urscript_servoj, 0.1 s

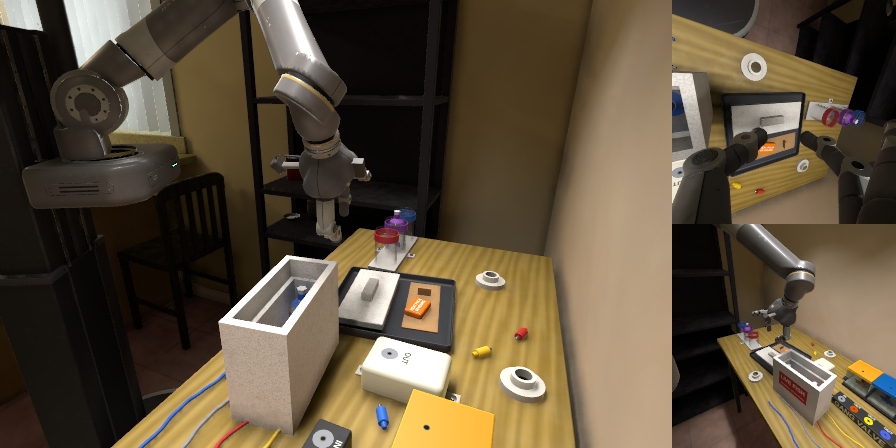R joints -19 50 -62 114 -78 -93 58, 536 -120 221, 18 44 -88, 32 82 48, 43, tips 0 -34 176, 30 125 157, 0 32 178, -30 122 160. Torso joints 856. Base. Camera 477 -831 478, 7 93 -35, 100 -8 -1
servoj([-0.3311, 0.8710, -1.0905, 1.9915, -1.3555, -1.6242, 1.0170])
rq_move(183)
set_thumb([0.000, -0.034, 0.176])
set_index([0.030, 0.125, 0.157])
set_middle([0.000, 0.032, 0.178])
set_ring([-0.030, 0.122, 0.160])
set_torso([0.856])
set_base([0.000, 0.000, 0.0000])

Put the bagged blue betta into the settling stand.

servoj([-0.1965, 0.8672, -1.0931, 1.9757, -1.3773, -1.7128, 0.9679])
rq_move(182)
set_index([0.030, 0.124, 0.157])
set_ring([-0.030, 0.126, 0.156])
set_base([0.000, 0.000, -0.0003])
